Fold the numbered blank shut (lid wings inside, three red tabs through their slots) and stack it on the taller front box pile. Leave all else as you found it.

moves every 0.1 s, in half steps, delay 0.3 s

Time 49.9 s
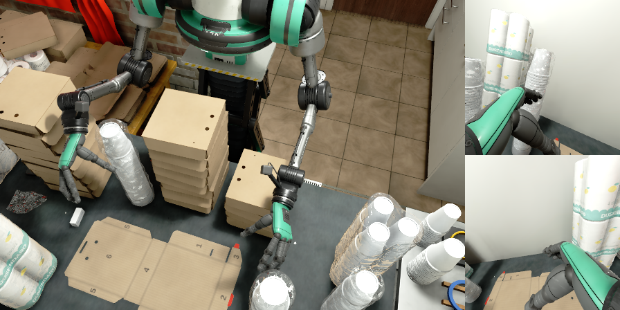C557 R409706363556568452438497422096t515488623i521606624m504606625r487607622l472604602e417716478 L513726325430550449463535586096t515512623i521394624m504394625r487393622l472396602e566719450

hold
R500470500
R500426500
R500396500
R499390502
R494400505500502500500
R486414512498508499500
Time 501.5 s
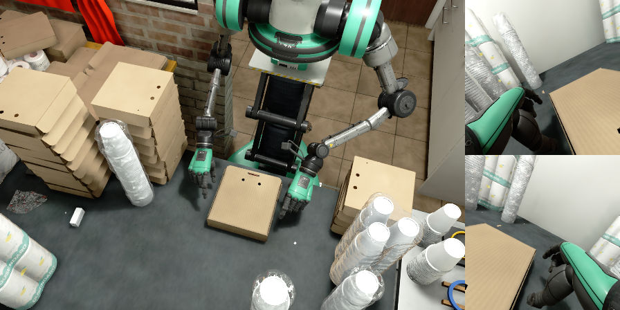C557 R478780400512589456473460412052t515501624i515592626m506544574r490540566l478539560e486752527 L542780380465589470526540588051t515500624i515410625m507457574r490460566l479461559e639737458

R503518500t500504500i500497500m500500499r500501500l501500500e490498500 L497518500t500495500i500505500
R506522499t500503500i500497500m500500501r500500501e490498500 L497520500t500495500
R504524498t500504499i500495499m500500501r500501500l500501500e498500499 L495524504t500496500i500505500
R506522499t499500500i500498500m500500501r500500501l500500501e505502496 L495524504t500496500
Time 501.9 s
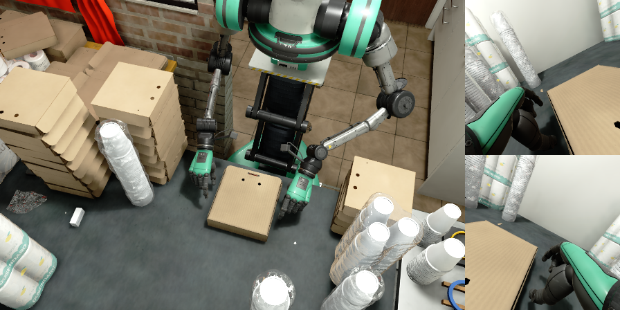C557 R479783400512589456473460412033t515513625i515580626m506544573r490540565l479539559e486752527 L542783380465589470527540587043t515494624i515415625m507457574r490460566l479461559e639737458

R506520499t500504500i500496500r500500499l500499500e505502496 L496522502t500496500
R503512500t500499500i500502500r500499500l500499500e504500498 L497512500t500499500i500502500
Re501500498 Lt500492499i500510499m500500498r500500499l500500499
R500500500t500499500 L500500500t500499500i500501500m499500500r500500501l500500501
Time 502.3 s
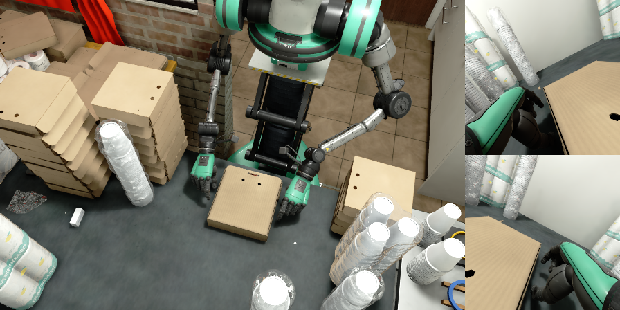C557 R480788399512589456473460412033t515513624i515579625m506544574r490540566l479539560e486752527 L541789381465589470527540587035t515489624i515420625m507457574r490460566l479461559e636739459

Lt500499500i500498500l500500501
L499500502m500500501r500500501l500500501
R508500499 L492500504
R515500496 L485500507
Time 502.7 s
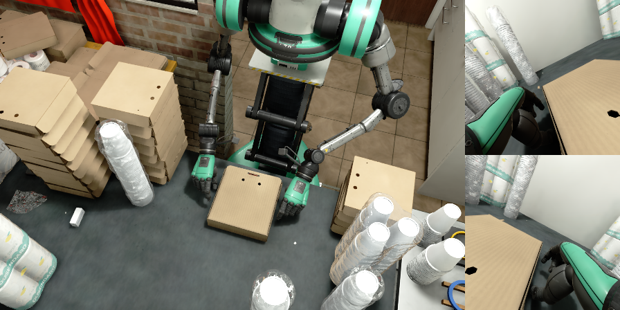C557 R480789399512589456473460412033t515513624i515580625m506543574r490540566l479538559e486752526 L540789381465589470527540587031t515485624i515423625m506457574r490460566l479461560e636740459

R512500497 Li500499500
L494498501
hold
R503500500
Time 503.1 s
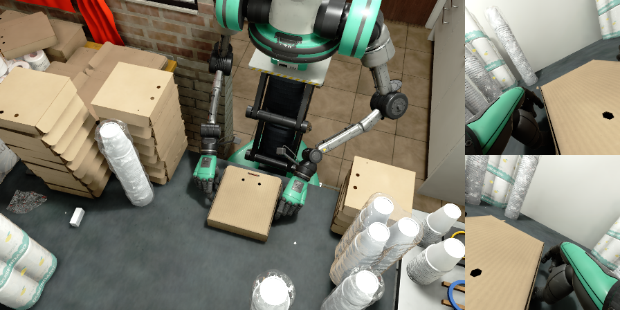C557 R482789399512589456473460412033t515513624i515580625m506543574r490540566l479538559e488752526 L538789382465589470527540587032t515486624i515421625m506457574r490460566l479461560e635740460

L499500502
R503500500 L497500500
R503500500 L496500502
hold
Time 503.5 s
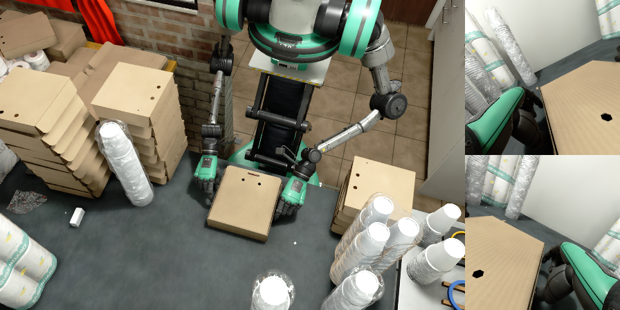C557 R482789399512589456473460412033t515513624i515580625m506543574r490540566l479538559e488752526 L538789381465589470527540587032t515486624i515420625m506457574r490460566l479461560e634741459

R503498500
hold
Lt500501500
Rt501501500
R500498500 L497496500
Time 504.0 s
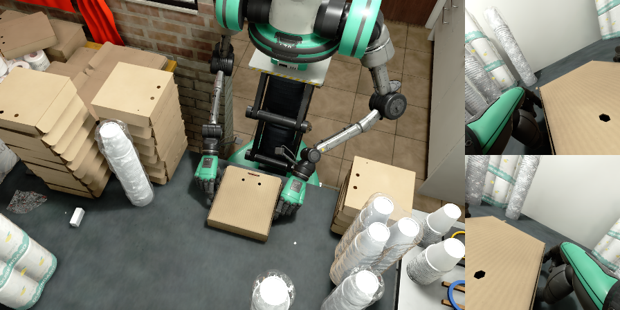C557 R483789399512589456473460412033t514513624i515580625m506543574r490540566l479538559e488752526 L538789382465589470527540587033t514486624i515420625m506457574r490460566l479461560e634741460

R503484500 L498482499
R503468500i500499500 L500466500t501500500
R506454499 L501454498
R504446501 L500448500i500500501
R503440500 L501440498
R503436500t502500501 L501434498t502501501
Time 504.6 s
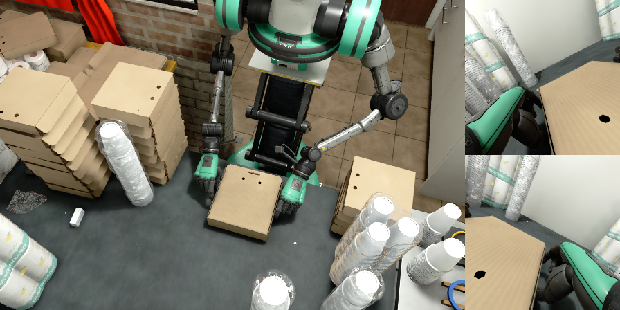C557 R483785399512589456473460412033t514514624i515580625m506543574r490540566l479538559e489752526 L538785382465589470527540588033t514486624i515420625m506457574r490460566l479461560e636739458

R506430499 L501430498500502500500
R506424499500502500500 L501424498
R503420500t502501500i501500501 L500420497t503500500
R501416498 L498418499i501500499
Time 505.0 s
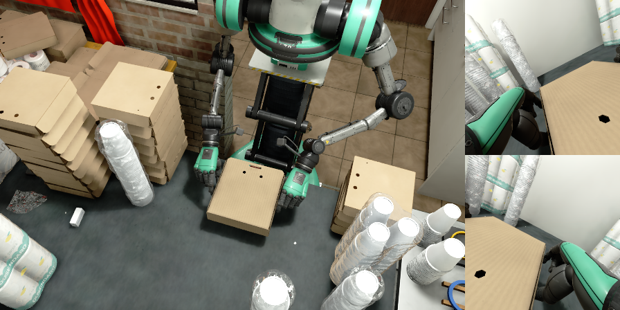C557 R484772399512589456473460412033t514514625i515580625m506543574r490540566l479538559e488752525 L538772381465589470527540587033t514487625i515420626m506457574r490460566l479461560e639736455

R500416497 L497416498
R498416493 L495414496
R494416491500498500500 L492416497t503499500
R493418490500496500500t503500499 L490416497502498501500i500499500
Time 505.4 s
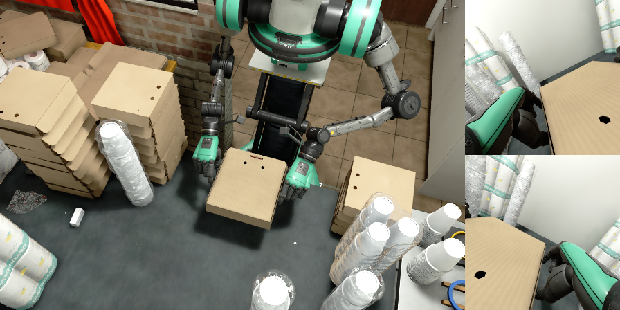C557 R484756399511589456472460413033t514514625i515580626m506543574r490540566l479538559e488752520 L538756381465589470528540587033t514487625i515421625m506457574r490460566l479461560e641732450

R492420491i501499499 L490418497502496501500
R490422490501496498500 L490422497
R492426491 L490426497500498500500
R492432491500498500500 L490430497500498500500
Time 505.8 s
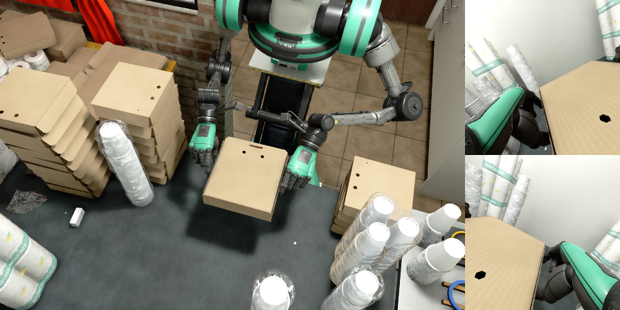C557 R483739397512589456473460412033t515514624i515580626m506543574r490540566l479538559e484750511 L537739380465589470527540588033t515486625i515420625m506457574r490460566l479461560e638729444

R494438491500498500500 L491438498500498500500
R495442494500498500500 L493444500
R495450494 L494450498500498500500
R496458495498498499500t503501501i499500500 L494456498t503499499
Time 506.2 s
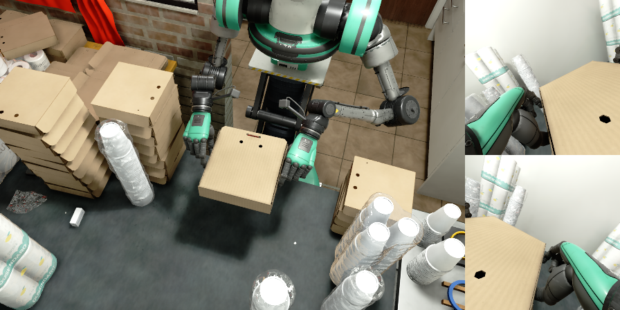C557 R481724395513589457475461412033t515514624i516580625m506543574r490540566l479538559e480746500 L536724380466589470525540588033t515486625i515420625m506457574r490460566l479461560e632727438

R498474496t502501501 L496474499
L497490500i501500501
hold
hold
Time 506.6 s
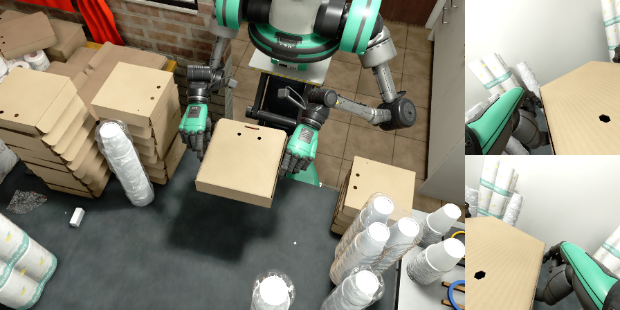C557 R480715394514589457476460411033t515514624i515580625m506543574r490540566l479538559e478743494 L535714379467589469524539589033t515486624i515420625m506457574r490460566l479461560e629725434

R503498500t503501500 L499498502i500501500
R503488500e497490500 L499490502t502501501e491500506
R502474501i501500501e492474504 L499474502499500502500e483496513
R500458500e491456506 L499458502e480484517
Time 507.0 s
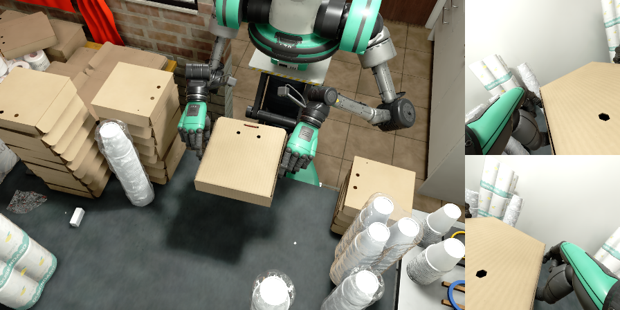C557 R480714394514589457476461411033t515514625i514580625m506543574r490540566l479538559e478743494 L535714379467589469524539589032t515485624i515420626m506457574r490460566l479461560e628725434

R502448501e490448503 L499450502e477474515
R503444500e491446498 L499444502e476470512
R501454498500500500500e493450502 L497454500e480470510
R501460498e496454505 L498460499e486470512
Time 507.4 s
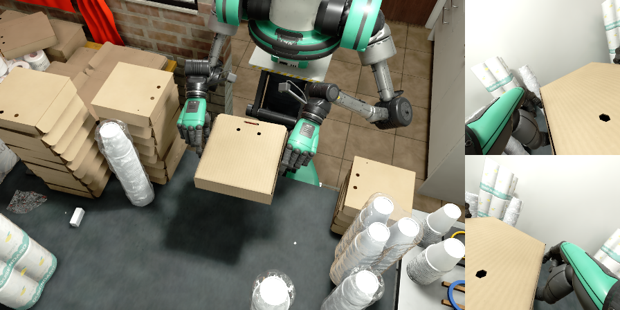C557 R479708394514589457476460411033t515514625i515580626m506543574r490540566l479538559e476735494 L535708379466589469524540588033t515486624i515420626m506457574r490460566l479461560e625722436

R501464498e498456506 L498464499e488470513
R501462498i501500499e498456506 L499462502i500500499e488470513
R503462500e498456506 L499462502e486468512
R503462500t504500500e496456505 L497462500e486468512
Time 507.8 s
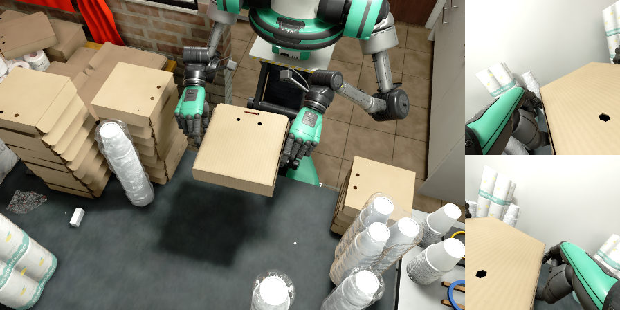C557 R479697394514589456476460411033t515514625i515580626m506543574r490540566l479538559e474725495 L535697379466589469524540588033t515486624i515420626m506457574r490460566l479461560e622715438

R501464498e495456506 L497464500e485472514
R501472498e496458509 L497472500t502499500e486476519
R501486498e497472510 L498484499e486488519
Ri499500501e498488506 Le488500513
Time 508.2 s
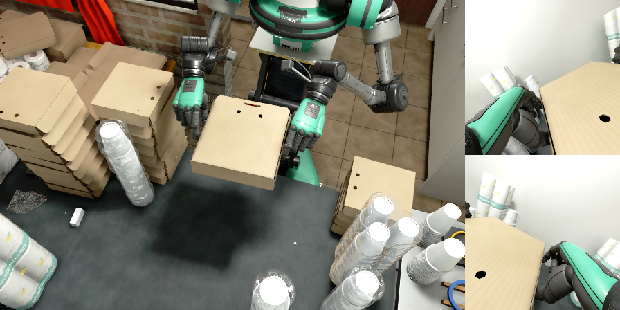C557 R480689394514589456476460411033t515514625i516580625m506543574r490540566l479538559e473716496 L535689379466589469524540588033t515487624i515421625m506457574r490460566l479461560e619709441

Li501500501
hold
Lt503500500
hold
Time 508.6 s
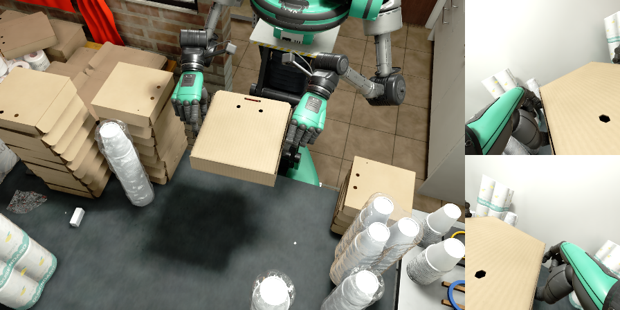C557 R479686394514589457476460411033t515514624i515580625m506543574r490540566l479538559e473712498 L535686379466589469524540588033t514486624i515420625m506457574r490460566l479461560e617708444

Rt503501500
Ri501500499
B499499497
B498499494
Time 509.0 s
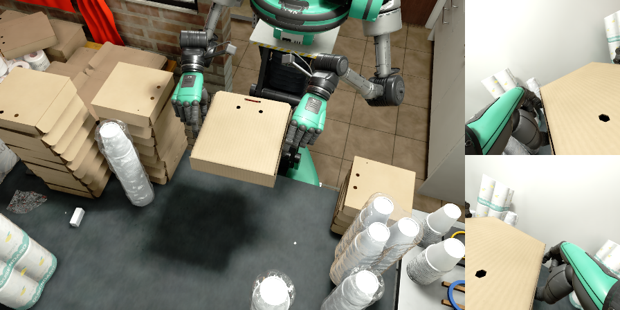C557 R480686394514589457476460411033t515514624i515580626m506543574r490540566l479538559e473712497 L535686379466589469524540588033t515486624i515420626m506457574r490460566l479461560e617708444

B497499492
B496498490
B495497487
Lt504500501 B495497485
B494497484
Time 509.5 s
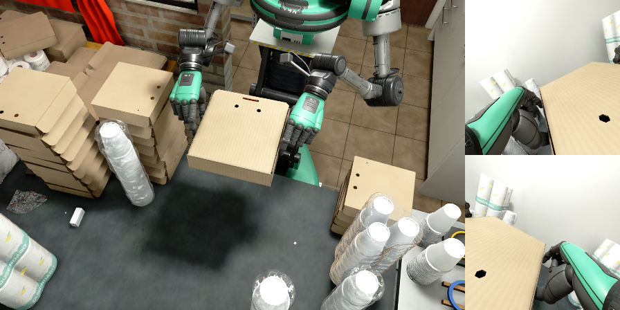C557 R477686396513589456475460412033t515514624i515580625m506543574r490540566l479538559e472712500 L532686380466589470526540588033t515486624i515420626m506457574r490460566l479461560e615708443

B494497483
Ri500499501 L499500502 B494497483
Lt503500500 B494497483
Rt503501500 Li500501499 B494497484
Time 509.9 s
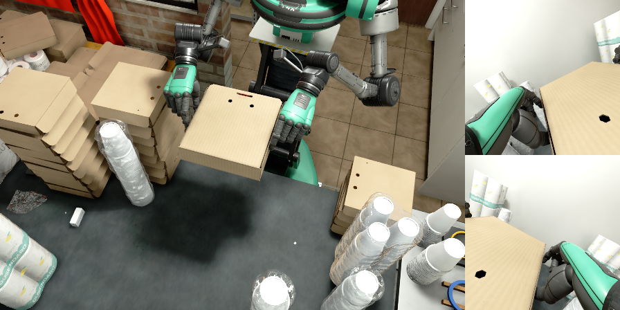C557 R472686402511589456471460413033t515514624i515580625m506543574r490540566l479538559e472712507 L526686384464589471530540587033t515486625i515420626m506457574r490460566l479461560e612708443

Lt503500499 B494497485
B495497486
Li501500500 B495498487
B496498490
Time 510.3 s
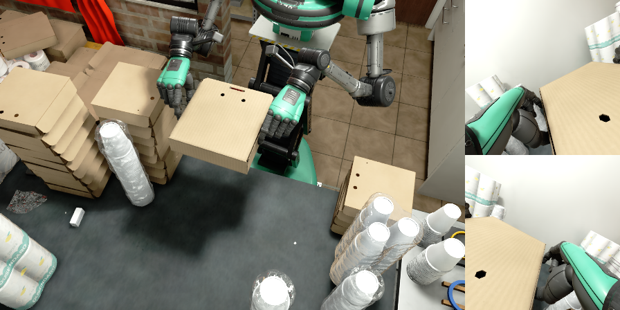C557 R467686409509589455467460414033t515514624i515579626m506543574r490540566l479538559e471712514 L520686389463589473534540585033t515486625i515421625m506457574r490460566l479461560e608708443

B497499493
Ri500500499 B498499495
hold
Li500500501 B500500498
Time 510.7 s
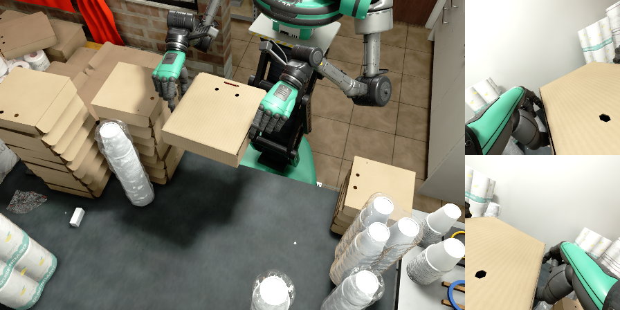C557 R463686415507589455464460416033t515514624i515579626m506543574r490540566l479538559e471712518 L515686392462589474537540584033t515486624i515421625m506457574r490460566l479461560e606708444

B499499497
B498499494
B497498491
B496498488
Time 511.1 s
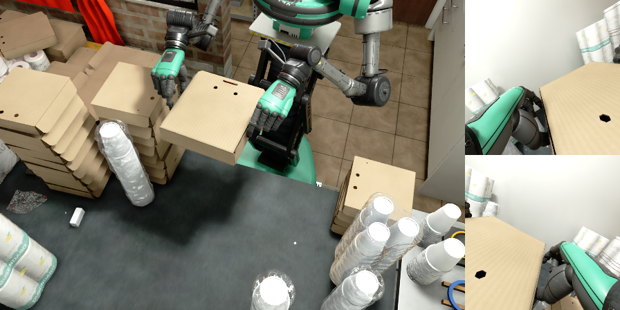C557 R462686416507589455463460416033t515514624i515580625m506543574r490540566l479538559e471712519 L514686393462589475538540584033t515486624i515420625m506457574r490460566l479461560e606708444

R502498501i500500501 Lt502499501 B494497486
B494497485
B494497484
Li500500499 B494497483
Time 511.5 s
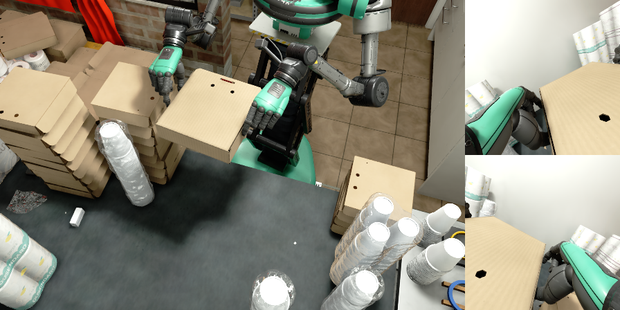C557 R459686420506589455461460417033t515514624i515580625m506543574r490540566l479538559e472712524 L511686395461589476540540582033t515486624i515420626m506457574r490460566l479461560e603708444

Ri501500500 Lt503500500 B494497483
B494497483
B494497484
Rt502501500 B495497486
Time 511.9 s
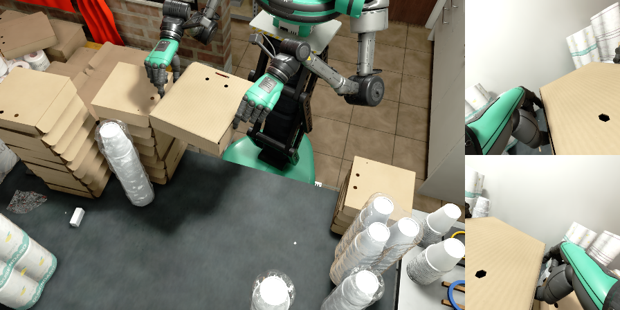C557 R455686428503589455457460419033t515514624i515580626m506543574r490540566l479538559e472712530 L505686401460589478544540580032t515486625i515420625m506457574r490460566l479461560e600708444

B496498488
Ri500500499 Li501500501 B496498490
B497499492
B498499495
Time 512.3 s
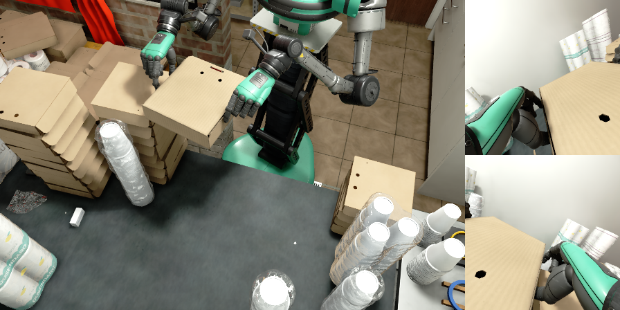C557 R451686435501589454453460421033t515514624i515580626m506543574r490540566l479538559e473712536 L500686406459589479547540578033t515486625i515420625m506457574r490460566l479461560e596708445

hold
Rt503500500
hold
Ri500500501
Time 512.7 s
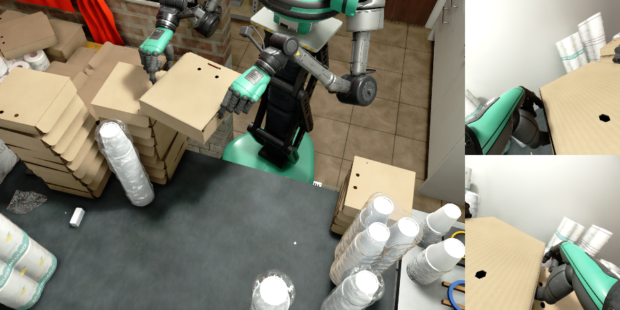C557 R449686438500589454451460422033t515514624i515580625m506543574r490540566l479538559e473712539 L498686408459589480549540577033t515486625i515420626m506457574r490460566l479461560e595708445

Lt503500499
Li500500499
hold
hold
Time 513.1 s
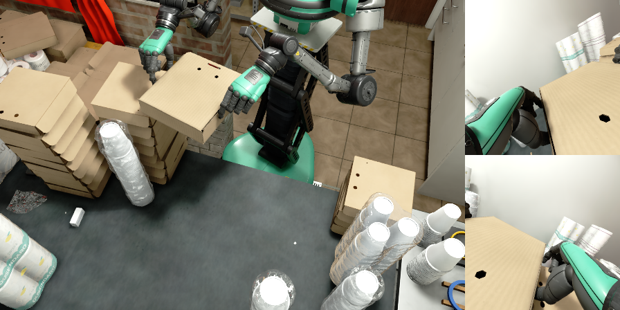C557 R449686438501589454451460422033t515514624i515580625m506543574r490540566l479538559e473712539 L498686408459589480549540577033t515486625i515420626m506457574r490460566l479461560e595708445

hold
R494500501 L492500504500498500500t502500501
R481500506500498500500 L481500513500496500500i500500501
R465500511500494500500 L470500520500496500500
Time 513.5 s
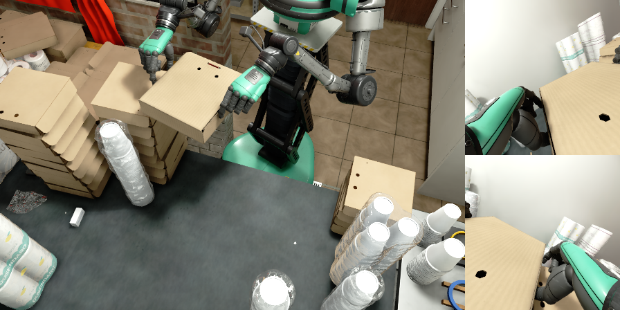C557 R449686438500589454451460422033t515514624i515580626m506543574r490540566l479538559e473712539 L498686408459589480549540577033t515486624i515420625m506457574r490460566l479461560e595708445

R455500514500494500500t504501500 L463500523500494500500
R447500518500494500500 L458500526500494500500
R443500520500494500500 L456502530500492500500
R439500522500492500500t502500500 L455502531500492500500t502500500
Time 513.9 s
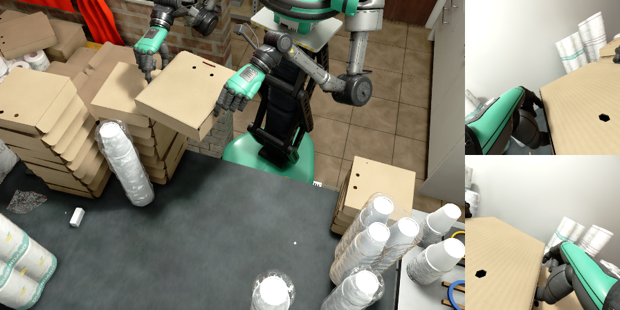C557 R443686440502589455454460421033t516514624i515580626m506543574r490540566l479538559e470711540 L493686411459589479547540579033t515486625i515420626m506457574r490460566l479461560e590708446

R433500523500492500500t501500500 L451500533500492500500
R428500524500492500500t499500500 L450500535500492500500t501500500
R424502526500492500500t498500500 L450500535500490500500t499500500
R423502528500492500500t497500500 L450500535500490500500t498500500
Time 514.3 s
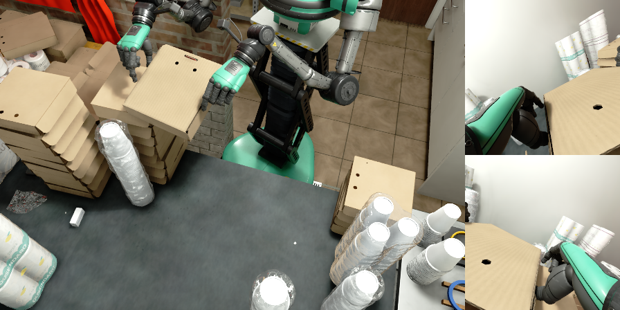C557 R430686444504589455459461418032t518514624i515580626m506543574r490540566l479538559e465708544 L483687417461589477542540581033t517486625i515420626m506457574r490460566l479461560e579708448

R423502528500490500500 L450502535500490500500
R424500526500490500500 L450502535500492500500
R425500524500492500500 L451500533500492500500
R431502523500494500500 L455502531500492500500
